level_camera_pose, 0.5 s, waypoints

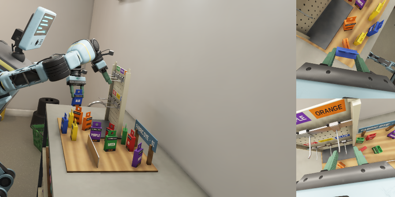R -178 250 1569, 54 81 22, 36 1 -93, 49. L -374 407 1755, 30 87 -39, -77 -2 -64, 55. Base. Camera 1420, 3 19 98, 98 -17 0
R455563642554581522536501407049 L406602689530587461423498436055 B500500500

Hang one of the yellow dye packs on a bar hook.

R437589624553582522537501407073 L421587672541590483459501409052
